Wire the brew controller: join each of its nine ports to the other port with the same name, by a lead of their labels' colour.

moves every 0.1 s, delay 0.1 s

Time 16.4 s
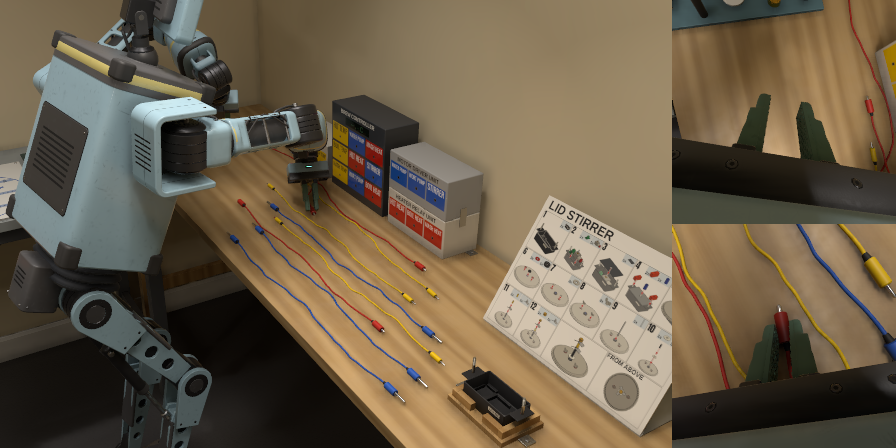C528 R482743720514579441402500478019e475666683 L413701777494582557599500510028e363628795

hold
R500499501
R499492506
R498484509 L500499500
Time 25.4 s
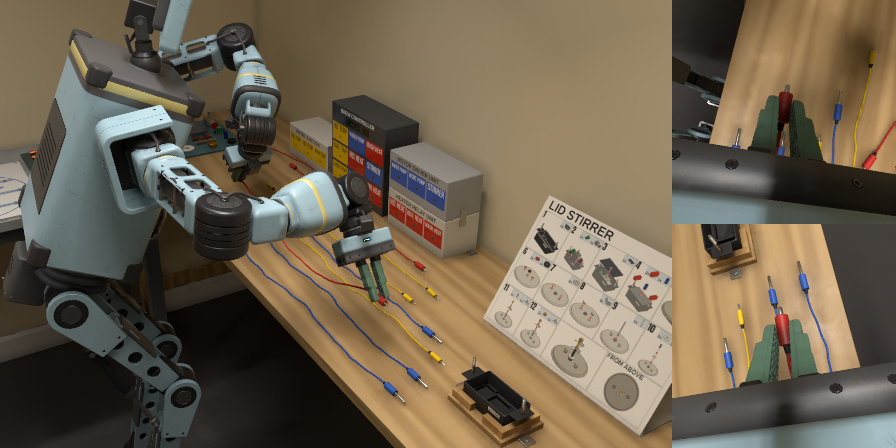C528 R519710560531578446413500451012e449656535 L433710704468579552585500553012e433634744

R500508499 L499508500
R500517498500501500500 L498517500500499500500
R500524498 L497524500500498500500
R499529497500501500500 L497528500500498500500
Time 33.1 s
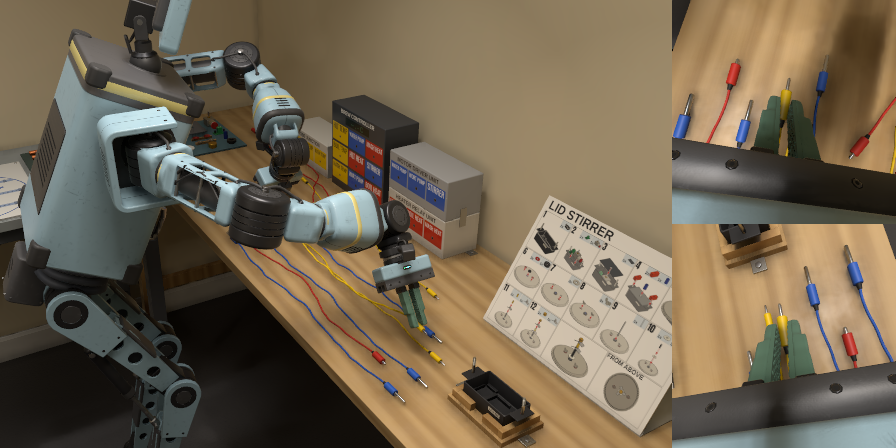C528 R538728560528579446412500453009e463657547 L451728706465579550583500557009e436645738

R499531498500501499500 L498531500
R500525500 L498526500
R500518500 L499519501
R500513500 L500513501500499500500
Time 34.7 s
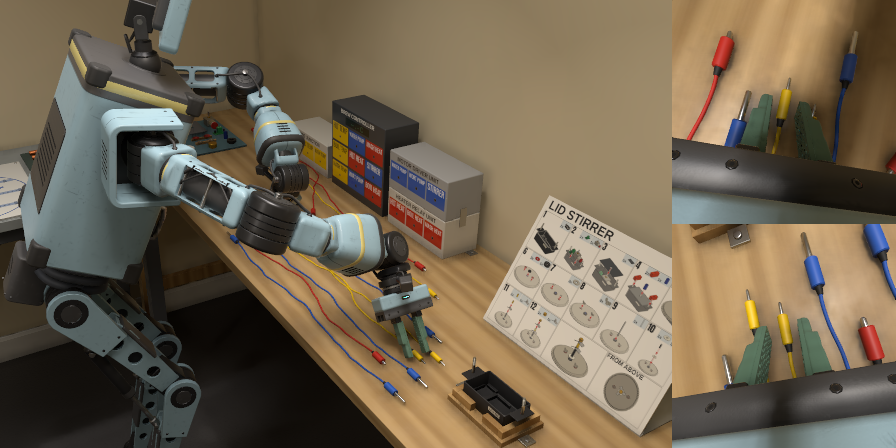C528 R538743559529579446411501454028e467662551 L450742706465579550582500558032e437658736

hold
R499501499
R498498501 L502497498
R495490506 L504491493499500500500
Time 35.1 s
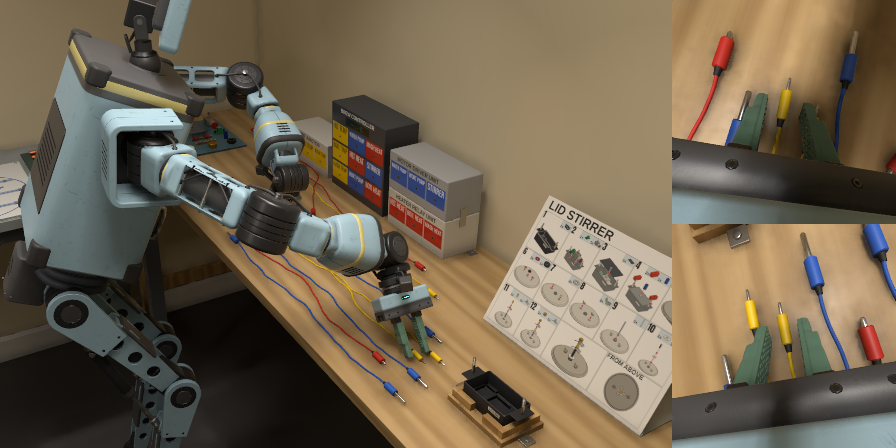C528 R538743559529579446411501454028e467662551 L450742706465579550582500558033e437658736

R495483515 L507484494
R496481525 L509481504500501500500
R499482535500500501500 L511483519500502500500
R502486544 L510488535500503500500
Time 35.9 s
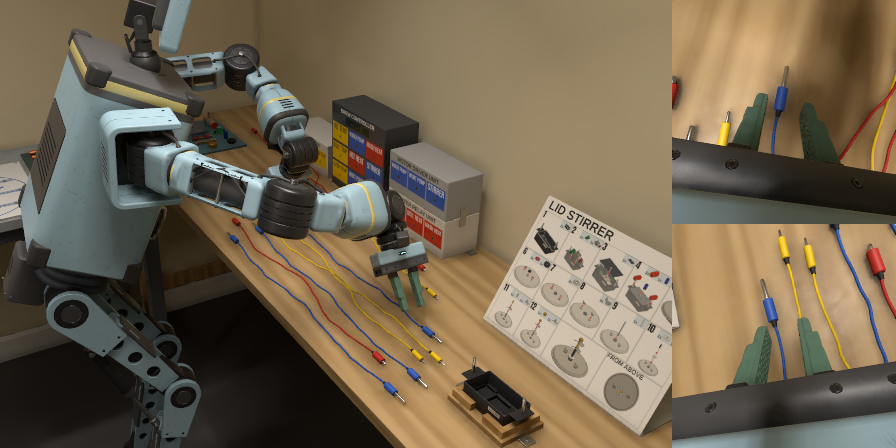C528 R538732588528579446411500455028e475660561 L457732726468579552585500552033e434649748

R507497545e518499536 L507497551500505500500
R507497544 L506497552500505499500
R507499543 L506498551500505499500
R507499543499501501500 L506499551501505500500e486493522
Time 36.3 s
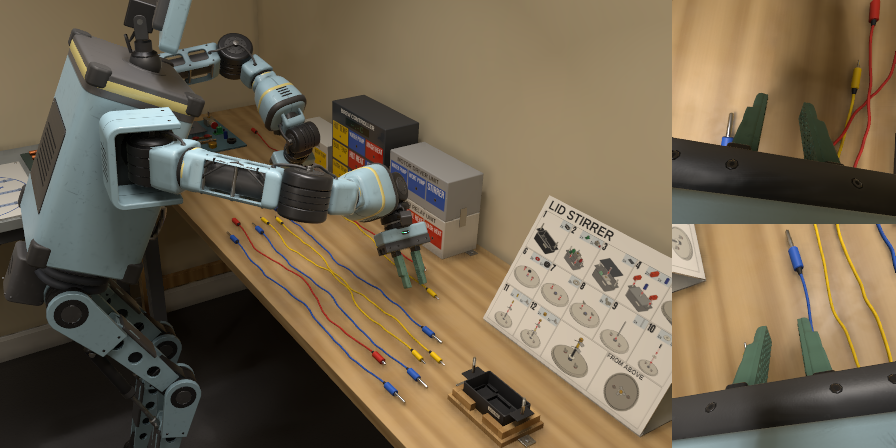C528 R542730607528579446411500455028e482660576 L460731748472580554589500546033e428646762

R507499543 L506500551501505500500e485499523
R508500543500500500500 L506501551500504500500e481505527
R508501543 L505502551500504500500e481506525
R507502542 L506502551500505499500e481510524
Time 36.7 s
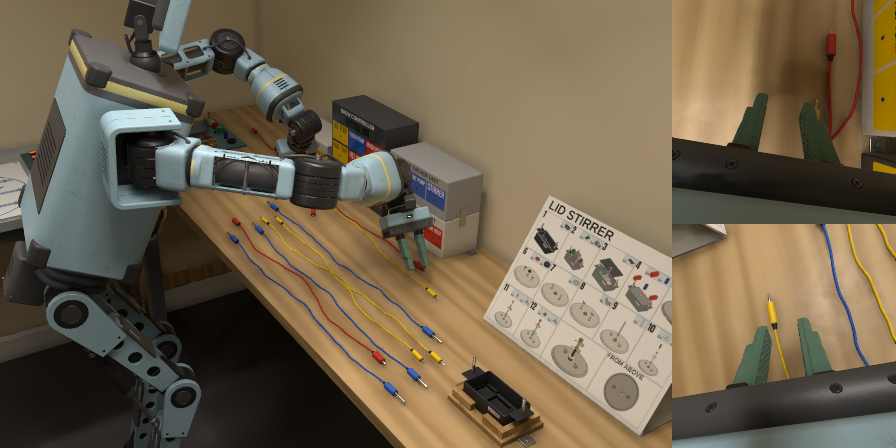C528 R545730626527579445410499456028e487662594 L462731771476579556592500540033e421645773

R507504539 L505504548500505500500e481512522
R506505534 L504505543501503500500
R505506528 L504507535501502500500
R504508520 L503508525
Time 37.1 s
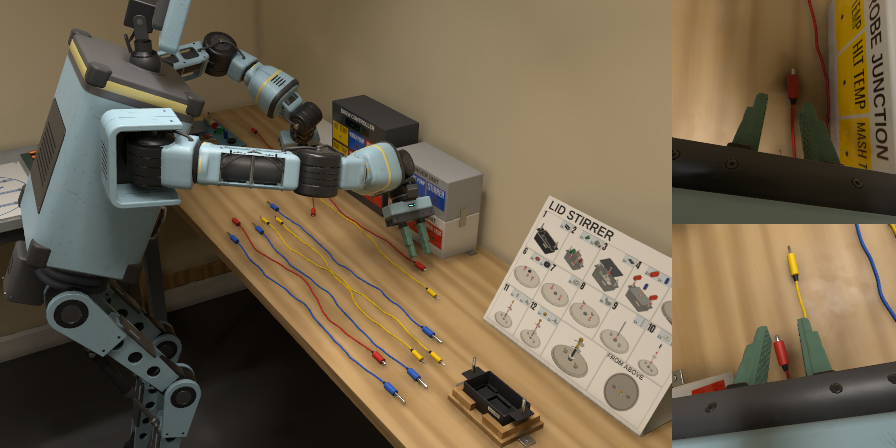C528 R548732642527579445410499456028e487665613 L464733791479579557594500534033e413650781

R503508512 L501507515
R501504505 L500504506e497506503
R500501501
L500500500
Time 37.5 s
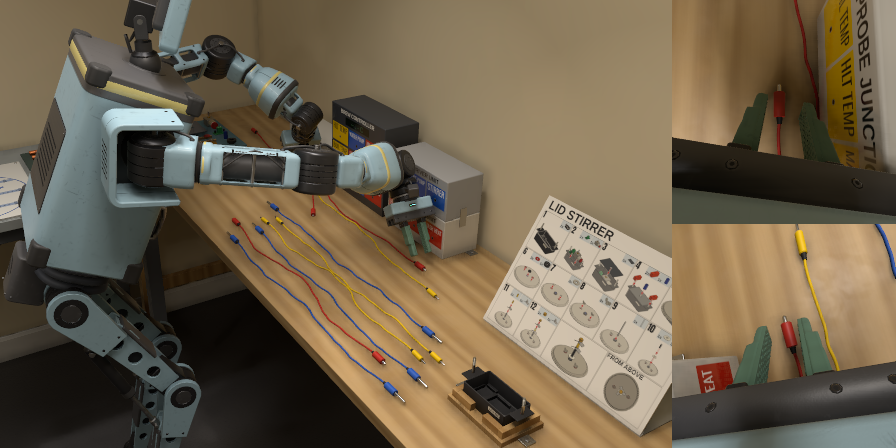C528 R549734646527579445411500455028e486668621 L465735796479579557594500534033e412652783

hold
R500503500500499500497 L500502500500499499495
R500510500500496500500 L498508502500497499500
R499516500500494500500 L497513503500497500500
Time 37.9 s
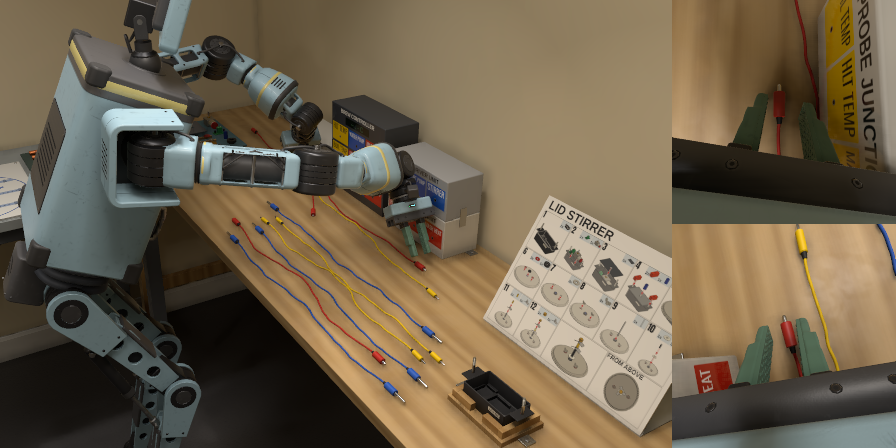C528 R549735646528579445411500454025e486668621 L465736796479579557594500535028e412653783

R499516500500495500500 L498515502500498500500
R500513500500497500500 L499512501500498500500
R500509500 L500509500
R500507500 L500506500
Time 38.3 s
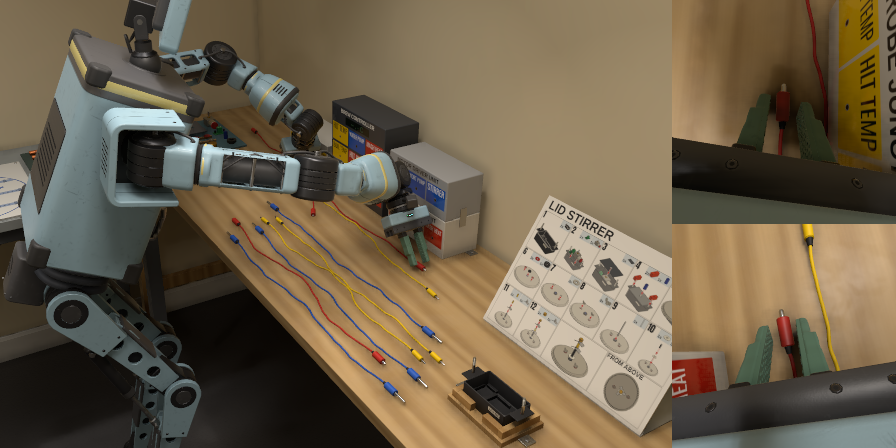C528 R549742646531579447414500449025e485671619 L464741797477579557592500538028e413656782

L500503500
hold
R500499500500500500475 L500500500500500500472
hold
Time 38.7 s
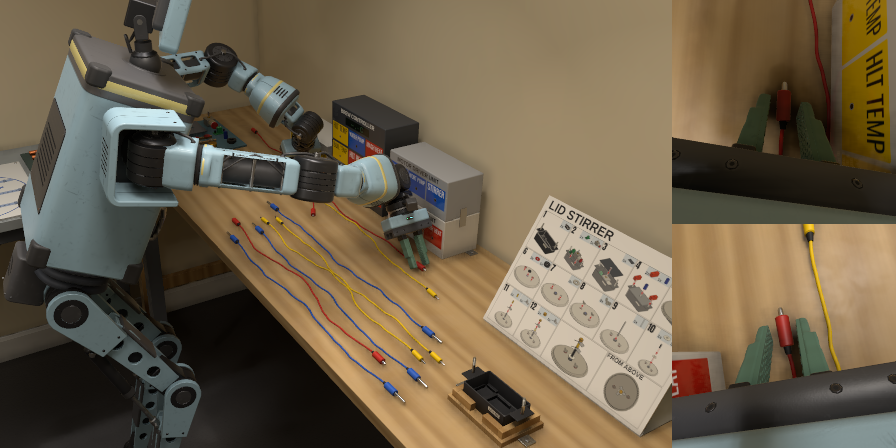C528 R549743646531579447414500449024e485672620 L464743797477579557592500538028e413658782

R500500500
hold
hold
hold
R498490501 L500490498
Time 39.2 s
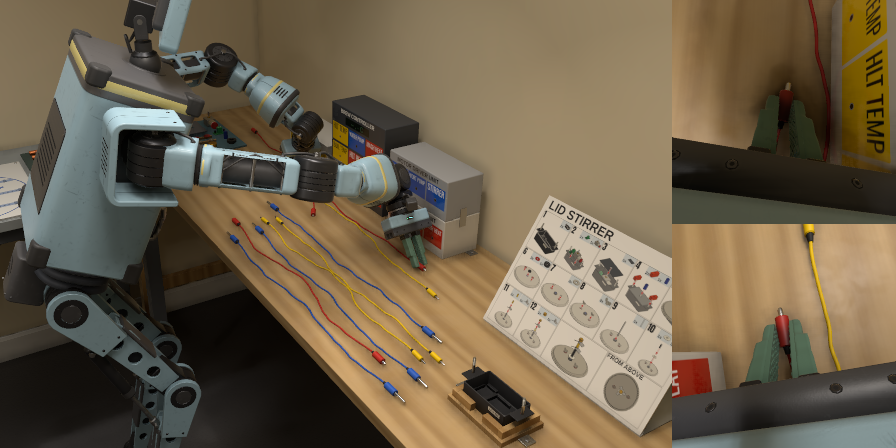C528 R549743646531579447414500449012e485672620 L464743797477579557592500538012e413658782

R496479501 L499479495
R491468500501499500500 L495468491500501499500
R486463498501497501500 L491463487499503500500
R483457498502492502500 L491457484497507499500
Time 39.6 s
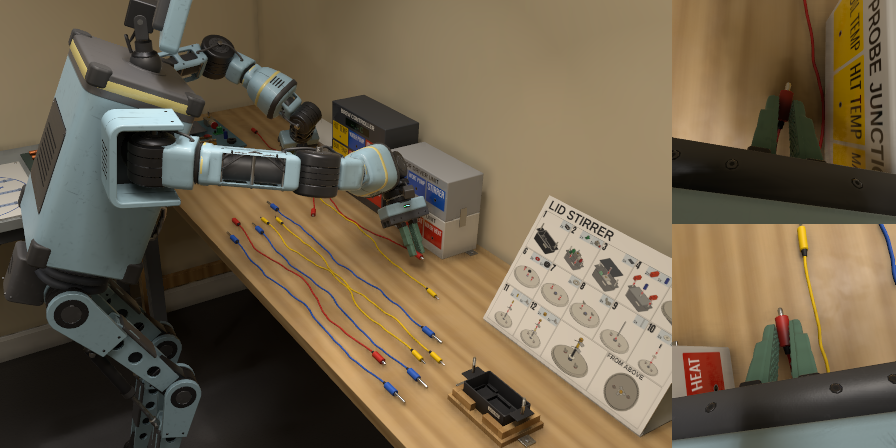C528 R546733647532579448415500447012e487667616 L463732794478579557593499537012e411652784

R483455498504488503500 L491455481496511499500
R484457492504485503500 L492458475495514499500
R486462486503483503500 L493463470495515499500e486475505
R489467480503482503500 L494468466496515500500
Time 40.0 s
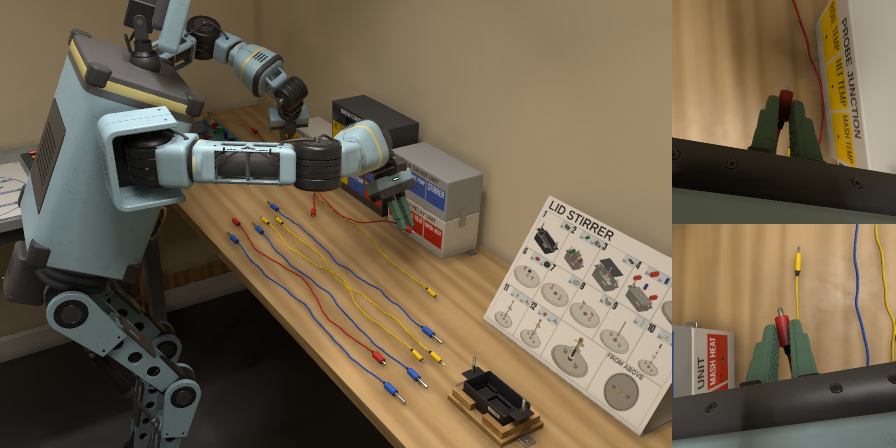C528 R539714644538583459427500432012e488655600 L459714785490583554598499520012e403640789

R490470477503482503500 L494471463496514500500
R490474475502483503500 L494473462496514500500
R491474475502483503500 L495473462497515500500
R491475475502482503500 L495475461497515501500
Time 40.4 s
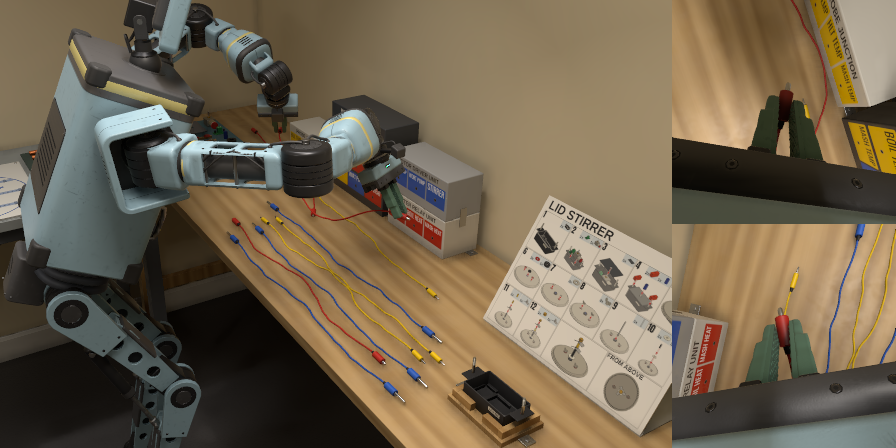C528 R534702634543586473447500415012e483648580 L457701769502586550600499498012e399632789

R491476476501482503500 L496477460497515501500e503483491
R491478479501482503500 L499478460497515501500e505482489
R491479484501482502500 L501479461498515501500
R491481491500482501500 L505481461498515501500
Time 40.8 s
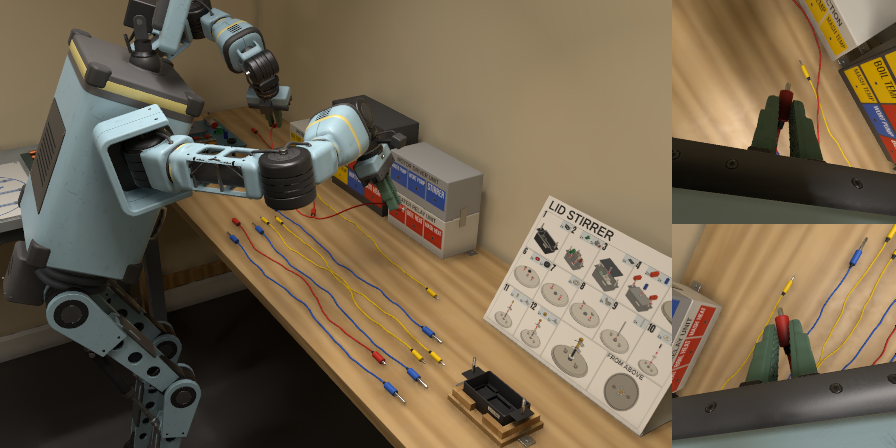C528 R530691625545588488472501404012e475645563 L455691751512588545597500475012e400624785

R490484497500482501500 L509484461499516500500
R490487506500482500500 L515487462499516500500
R490490516500482499500 L520491462500516500500
R490495529500482498500e504495506 L528496463501517499500e523496473
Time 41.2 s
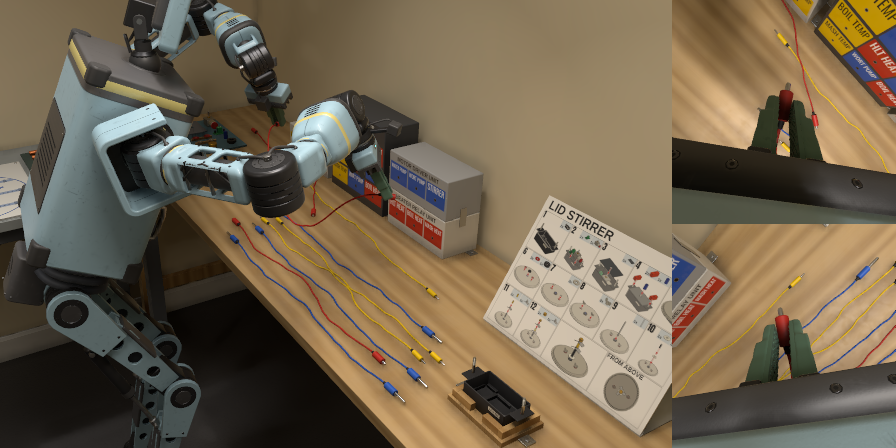C528 R526685625546589500499501400012e470645555 L460684735521589540588500453012e406620778

R490501541501482497500e509495513 L535501464502517497500e524498471
R492508548501483496500e513497520 L540508468503516496500
R496515550502484495500 L543515472503515496500
R501523548502486495500 L543523479503514496500
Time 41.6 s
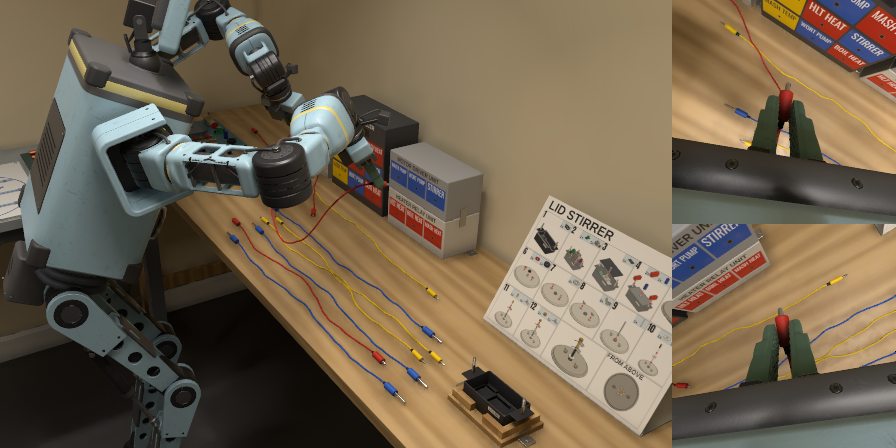C528 R522686643549586513526501403012e473643560 L476686719534587537574499433012e417620766

R506529544503488496500 L542529485502512496500
R511534539503490496500 L539535492502510496500
R514538534502492496500 L536539497502508496500
R516541530502493497500 L533542501502507497500
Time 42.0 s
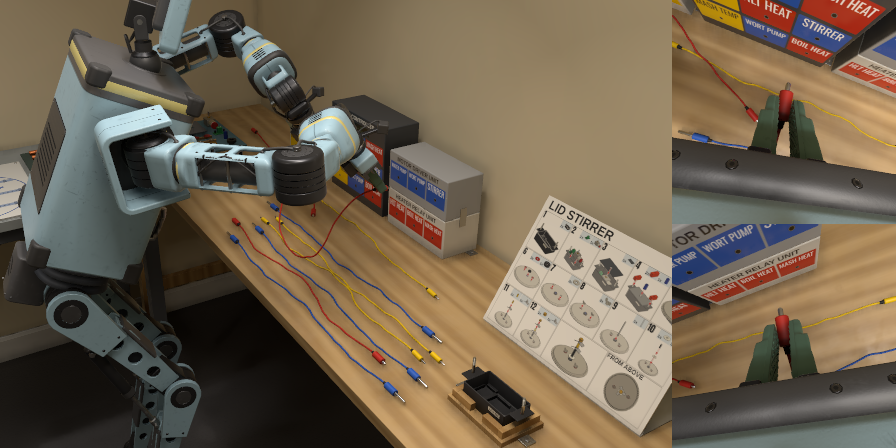C528 R525699662551582525542502409012e480648571 L493699713544583533562499421012e426629757

R517542527502494497500 L532543503502506497500
R518543524502495497500 L530544504501505497500
R518544521502497498500e506520523 L527544506501504497500
R516541515501498499500 L521542508
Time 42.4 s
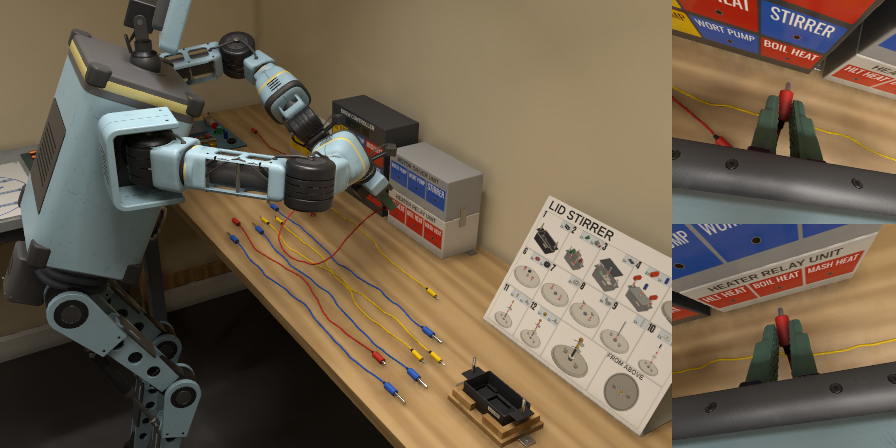C528 R532718673551580531550502414012e484657582 L506718714550581531554499416012e432642752

R514536509 L515537508500501499500
R511530505 L510530507
R508521504 L507521506
R504511502 L503511503
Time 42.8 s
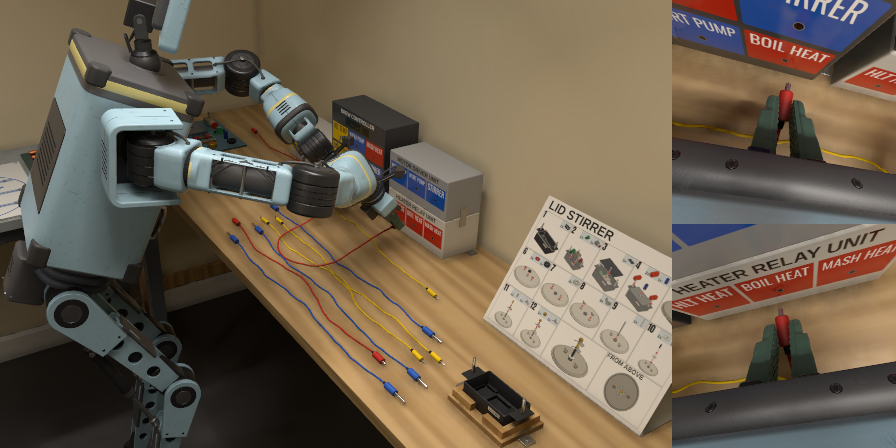C528 R537732677551579533551502414012e486664589 L512732717551580530553498415012e434653749

L501504501
L500500501
hold
hold
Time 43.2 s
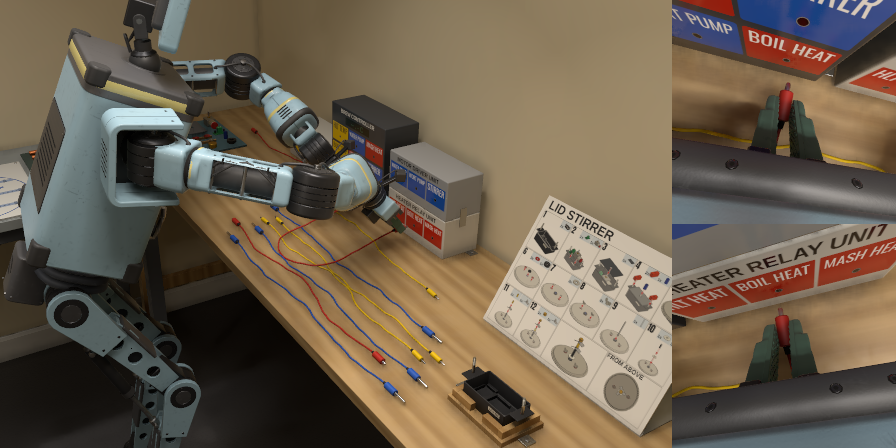C528 R538734678552579532551502414012e486666591 L513734717552580530553498415012e434656748

hold
R502500500 L502499503
R504500501 L503499505
R505500502 L504500506
R505500503 L504500505500501501500
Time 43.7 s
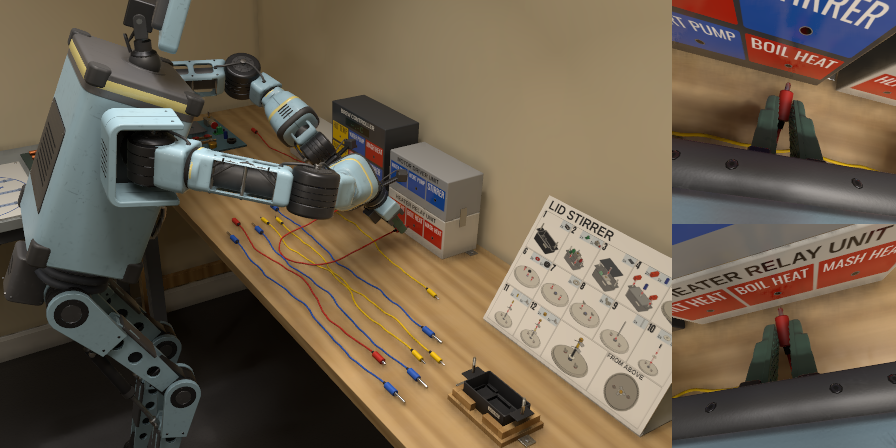C528 R539734678551579532551502414012e486666591 L514734719551580530553498415012e434656749

R505500503500500501500 L504500505
R505500502 L505500505
R505500502 L505500504
R505500503 L505500503
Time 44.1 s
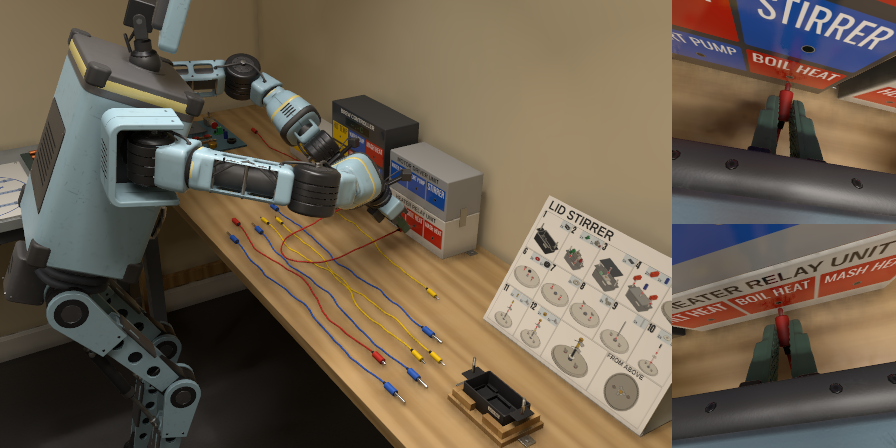C528 R541734679551580532551502414012e486666593 L516734721551581530552499415012e434656749

R505500503 L505500503
R505500503 L505500503
hold
hold
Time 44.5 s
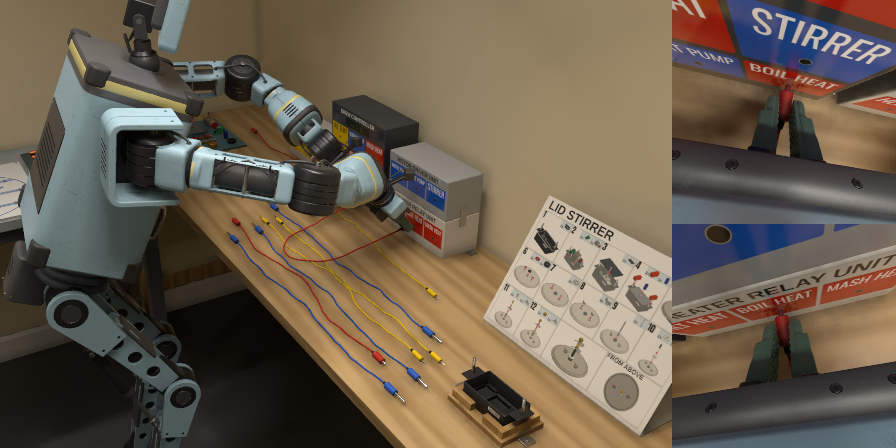C528 R543734680551580532551502414012e486666595 L517734722551581530552499415012e434657748

R502500501 L502500502500500499500
hold
hold
R506500503 L506500504
